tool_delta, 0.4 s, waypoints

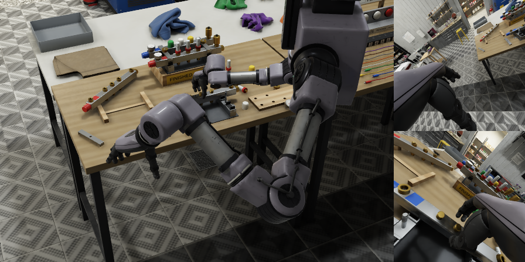R 7 1250 1887, -1 100 1, -45 -2 89, 44, tips 15 17 124, 23 77 125, 5 76 125, -12 42 61, -27 38 56. L -152 877 993, 0 100 0, 76 0 -65, 96, tips 15 12 123, 26 -105 124, 5 -106 125, -16 -106 122, -40 -102 103. Base. Camera 1335, 0 61 79, 100 1 0

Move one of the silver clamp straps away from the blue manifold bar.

R501501469500500500499t500501500i500499500m500500500r500499505l500500502 L500500500t500500500 B500500500
